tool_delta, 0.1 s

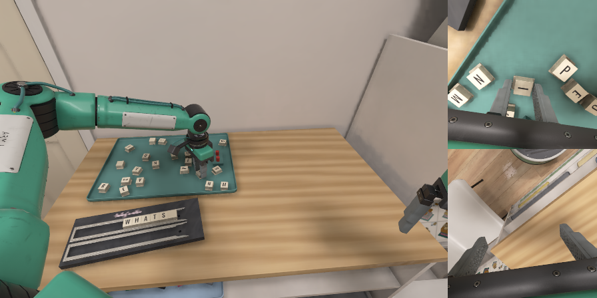R 360 325 186, 0 100 0, -91 0 42, 110. L -83 528 556, 0 100 0, -58 0 82, 32. Base. Head 25 38. Camera 555, 0 61 79, 100 0 0

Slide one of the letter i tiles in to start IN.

R500500500500500500500 L500500503500500500500 B500500500 E499500
